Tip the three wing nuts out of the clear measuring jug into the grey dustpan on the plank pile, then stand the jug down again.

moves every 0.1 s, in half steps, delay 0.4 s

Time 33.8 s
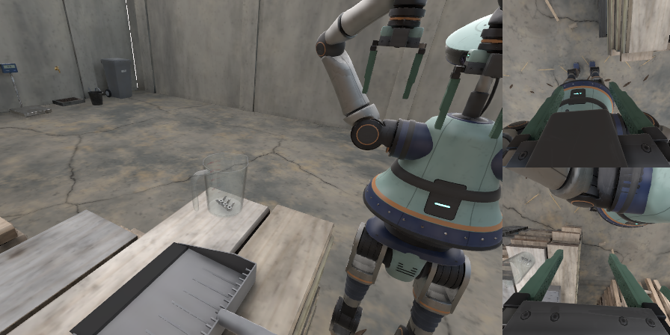C527 R584526414500600500588500453080e561501472 L609534374500600500412500547080e677495365

hold
R486500501498508502500e506502511
R465498504493522503500e510506526
R444498508489536502500e502516533
R425498511487546502500e492524535
R415498511486552501500e488528534
R413498511484554501500
R415498511482554501500
R417498512482552499500
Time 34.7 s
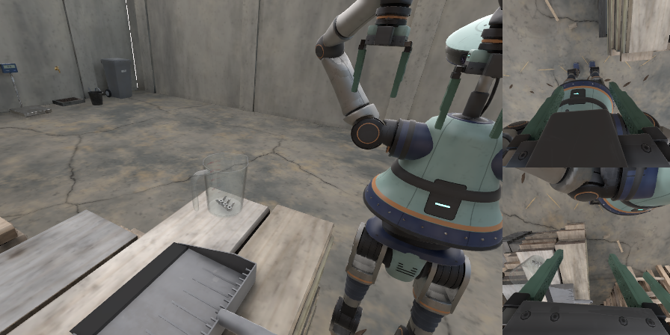C527 R575526415498600495577498437080e562503476 L609534374500600500412500547080e677495365

R415500511482552497500
R413502509482554497500
R415502509483552495500e495520519
R419504510481550493494e508510522
R419506510479552492500e509512520
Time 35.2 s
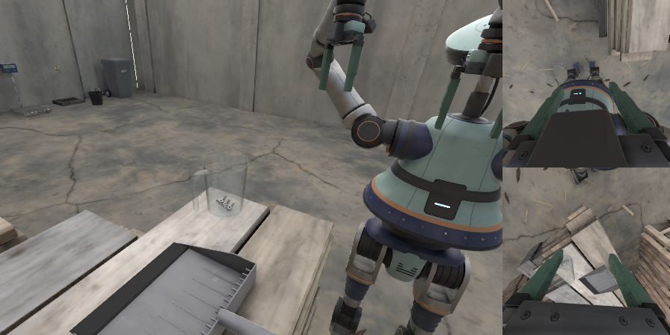C527 R552525418494598480537484409080e558511484 L609534374500600500412500547080e677495365

R419506510479552490488
R421510508480550488500
R424512507478550488493
R428514507476548486500
R432516508476548486493
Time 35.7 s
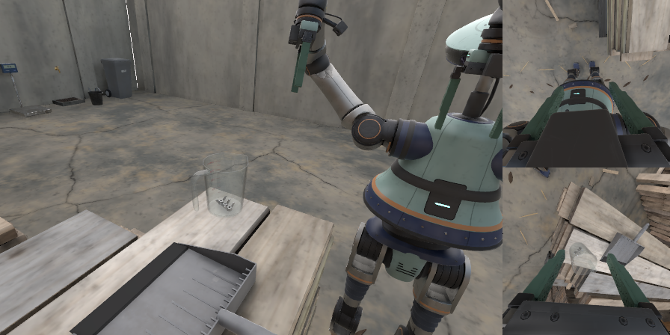C527 R529526420488594467488466407070e557516490 L609534374500600500412500547080e677495365

R432520506477548484500
R434522505477546482493
R438526503475546479500
R443528502475546479494e494524511
R447532503475544479500e496524513
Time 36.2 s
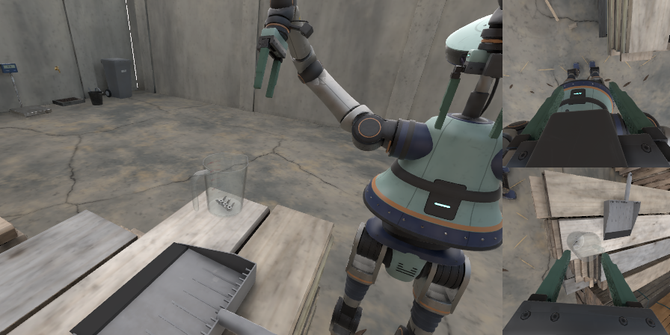C527 R509530422483587454443453432054e553523492 L609534374500600500412500547080e677495366

R451534501474542477497e496528513
R456540498472542475500e499530516
R460544499472540473500
R466548498472540473500
R470550497472538473500
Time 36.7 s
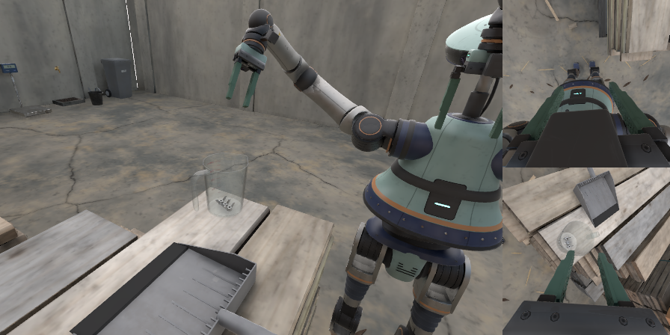C527 R493538422478579443413458475038e550530495 L609534374500600500412500547080e677495365

R476554496473536471500
R483558495473536471497
R489554494476530473500
R493544495481522478500
R496530497488514486500
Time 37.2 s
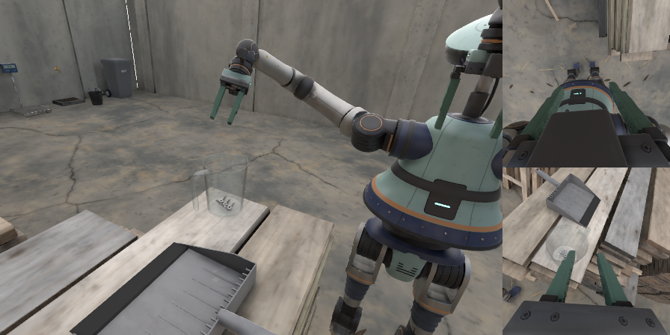C527 R482551421475568431403483519038e551538500 L609534374500600500412500547080e677495365

hold
R500502500
hold
hold
R497508491
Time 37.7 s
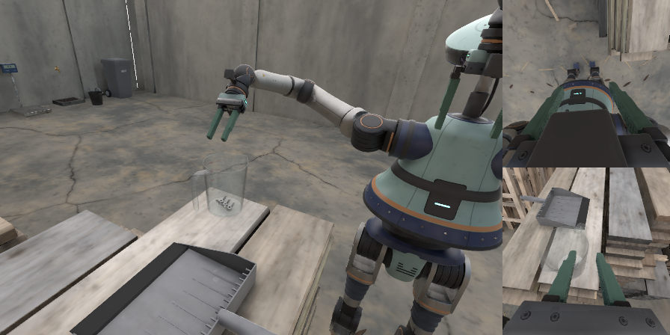C527 R480562420473561426409508540035e554542504 L609534374500600500412500547080e677495365

R493520481
R489534468
R485540459
R485540459
R485538459
R488530465
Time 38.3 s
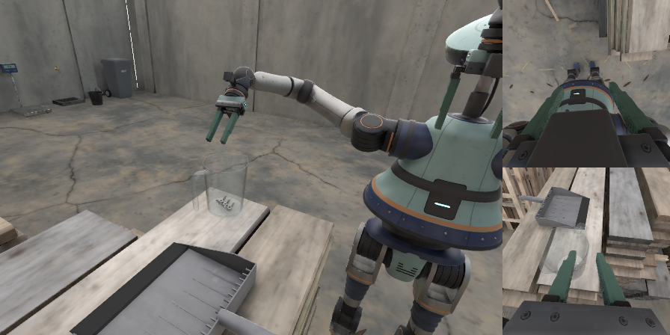C527 R479564418473561426409507540035e553542503 L609534374500600500412500547080e677495365

R489522472
R493514482
hold
hold
R500500502500500502465
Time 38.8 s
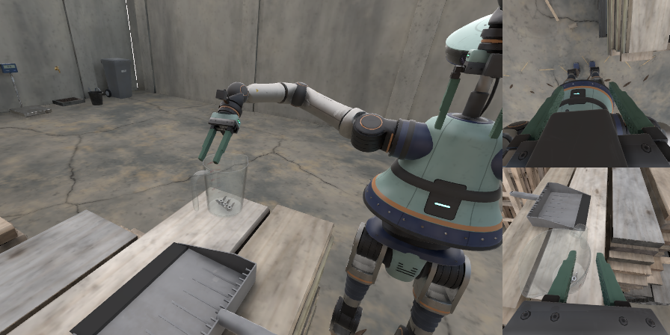C527 R476574407473561426409508540035e546544498 L609534374500600500412500547080e677495365

hold
R500500500
hold
hold
hold
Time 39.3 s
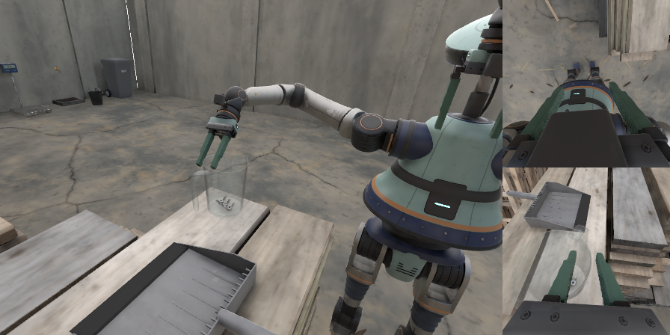C527 R475576405472561426409507540030e545545497 L609534374500600500412500547080e677495365

hold
hold
R500484500
R500468500
R500452500
R502444500
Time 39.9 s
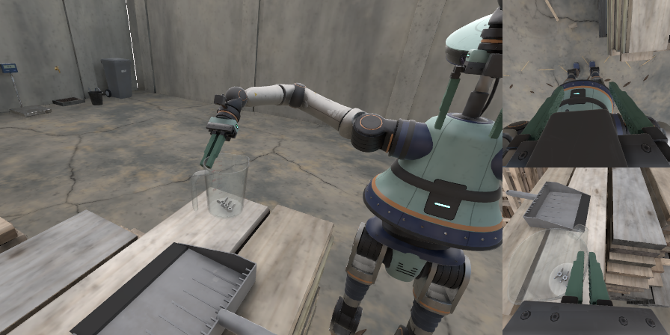C527 R474576405472561426409507540007e545545497 L609534374500600500412500547080e677495365

R500446500
R500454498
R500474498
hold
hold
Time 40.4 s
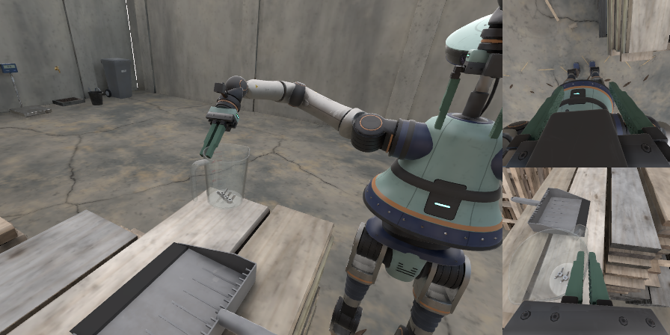C527 R475567405472561426409507540007e544543496 L609534374500600500412500547080e677495365

R508502491498488498500
R515506482498476498500
R519508473498466498500
R520506465500460500500
R520502455503460505500
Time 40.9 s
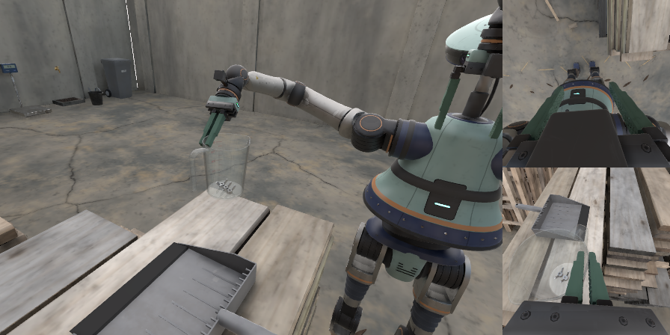C527 R475561405472561426409507540007e543543495 L609534374500600500412500547080e677495365

R516498446505460509500
R508492432505462515500e435582383
R496484420506466521500e444566360
R484474410507478530500e465524368
R478466405507486538500
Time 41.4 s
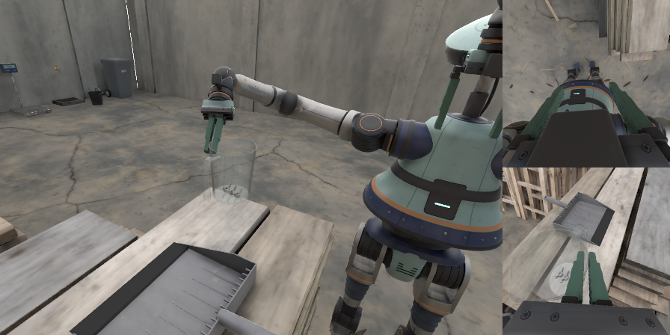C527 R480562397496562421401506509007e534551485 L609534374500600500412500547080e677495365

R474470406507492542500
R467474411506498544500
R462480414506502544500
R464486416506504544500
R466494419506504544500
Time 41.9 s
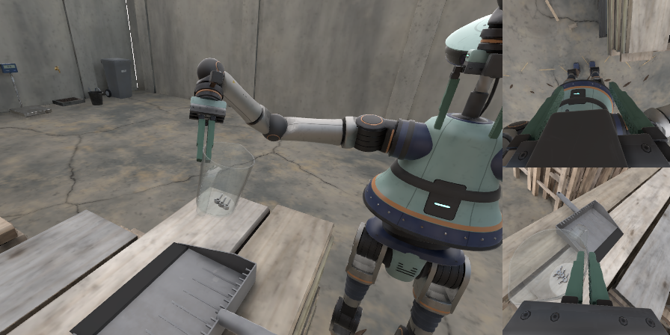C527 R478558376502568426403483482007e522562452 L609534374500600500412500547080e677495366

R466500419506504546500
R468506419506504546500
R470514417506504544500
R474526416506502544500
R476534419506500544500
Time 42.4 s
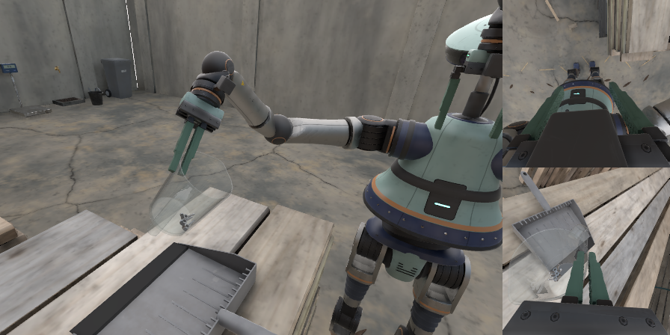C527 R469554352474568431417448479007e523558434 L609534374500600500412500547080e677495366

R480536427506498538500
R488532443505498529500
R493518470503498517500
hold
R500500502500500502500
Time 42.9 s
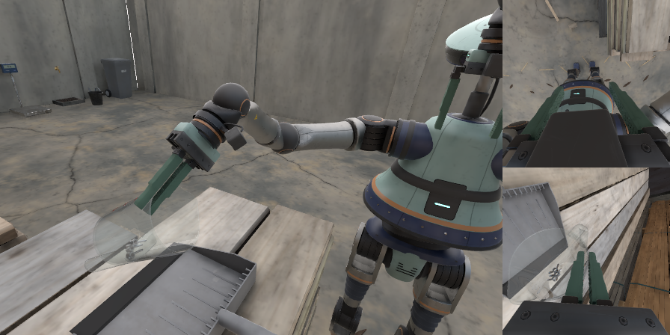C527 R462560329447556436444420477007e526561421 L609534374500600500412500547080e677495366

hold
hold
R505506495502492511500
R512514488504484521500
R519520485503480527500
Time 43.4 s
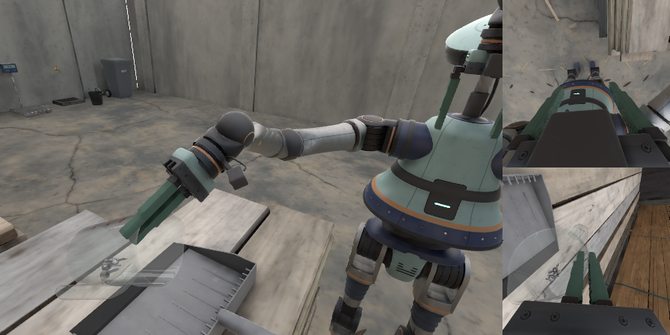C527 R460565321441550437455414474007e528563417 L609534374500600500412500547080e677495365

R523520484503478531500
R527516485502476533500
R528510489501474531500
R530506493499474530500
R529502495499476530500
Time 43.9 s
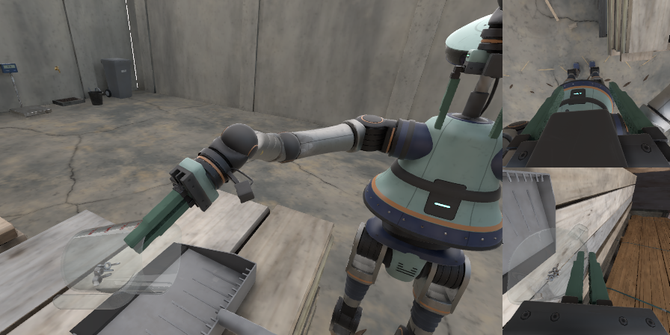C527 R462567319441543432470410469007e527567420 L609534374500600500412500547080e677495365

R527498499497480528500
R524498502496482524500
R522498504497484520500
R520498503497488518500
R520500503495488517500
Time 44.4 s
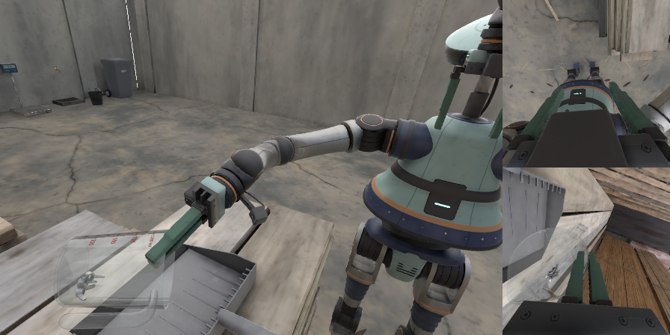C527 R470570317447526419505406467007e525573430 L609534374500600500412500547080e677495365

R519498505495486517500
R519498507495486517500
R519498507495488517500
R519498509495488517500
R517496509493488515500
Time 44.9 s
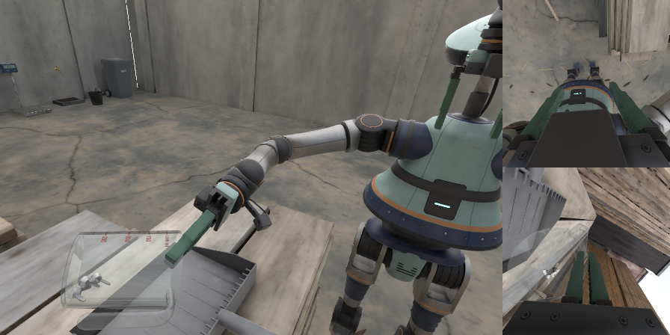C527 R475570317456513411527408473007e524575438 L609534374500600500412500547080e677495365

R514496511493488515500
R516494511493486515500
R516490511493486515500
R516490511491488515500
R516494513491488515500
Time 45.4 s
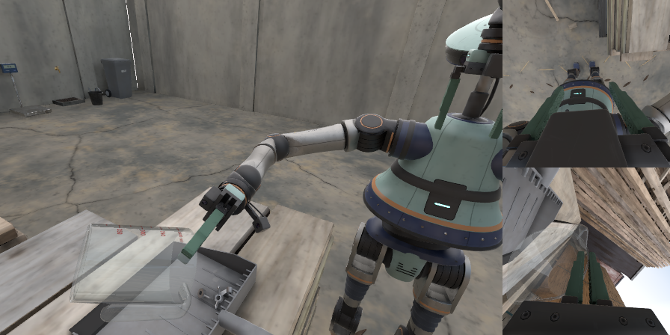C527 R480569320466502406544412482007e523576444 L609534374500600500412500547080e677495365

R514500513491486517500
R512500514491488515500
R510504512494490511500
R507502507497494508500
hold
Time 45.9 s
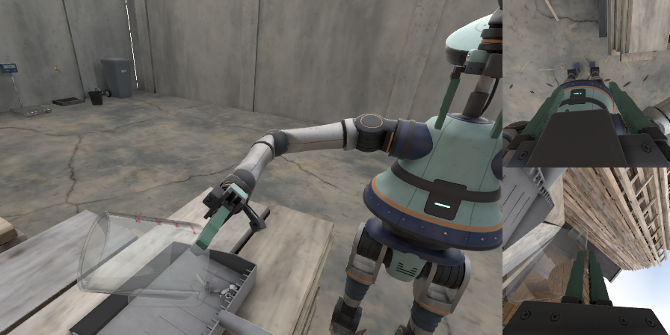C527 R485568323478491403557418495007e523574448 L609534374500600500412500547080e677495365

hold
hold
R498496500503506492500
R493492503509514481500
R492488509515520472500
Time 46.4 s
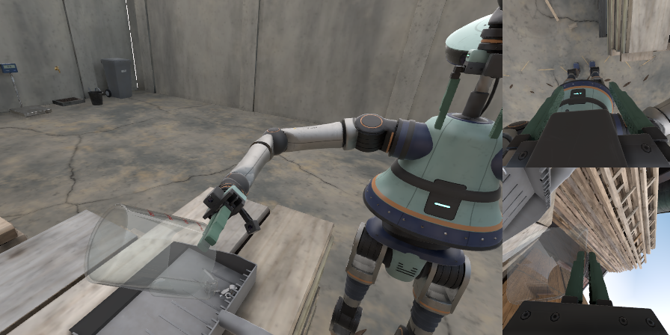C527 R487568325486484402564423503007e523573450 L609534374500600500412500547080e677495365

R493488517518524467500
R491486527519526463500
R488484534517526460500
R486482542514528458500
R487484549512528457500
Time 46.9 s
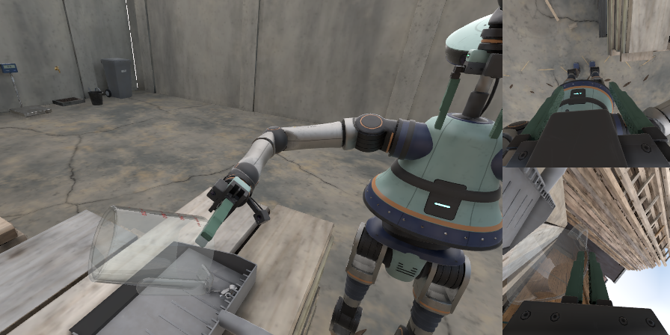C527 R486567327473497404550414489007e523573452 L609534374500600500412500547080e677495365

R488486555510528457500
R489486561507528459500
R488486565506528456500
R490488567504526456500
R489490571502528456500
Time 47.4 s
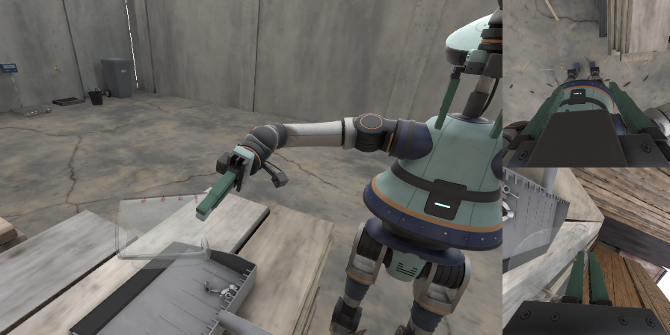C527 R483563338455526415507406468007e523571455 L609534374500600500412500547080e677495365

R489492571498528455500
R489494573496528457500
R491496574494526456500
R491496574492526456500
R491500574489528457500
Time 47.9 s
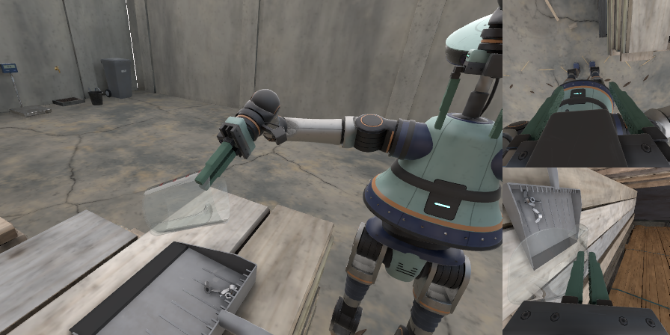C527 R480560356451551429458415468007e523565459 L609534374500600500412500547080e677495365

R493502574487528457500
R494506570485528457500
R492508566483528458500
R493510562481526460500
R493512560479528460500
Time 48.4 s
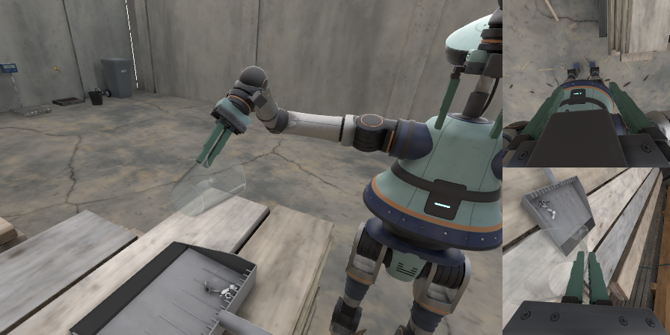C527 R478560376459565436421440490007e525561468 L609534374500600500412500547080e677495365

R494516558476528461500e531480552
R495522552476526463500e536484551
R495526550476526465500
R496540544480520474500
R498550534485514483500
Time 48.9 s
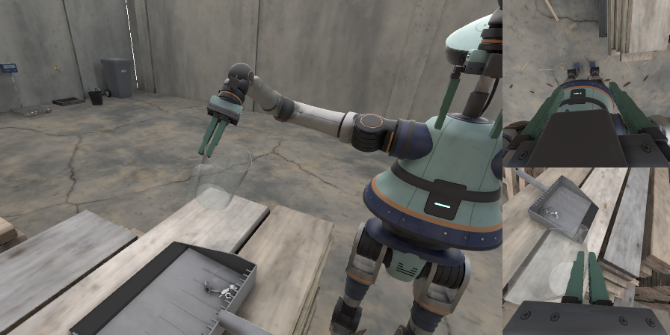C527 R476562394469567433405477521007e532555483 L609534374500600500412500547080e677495365

R498548520
R499534506498502498500
R500520500
hold
hold
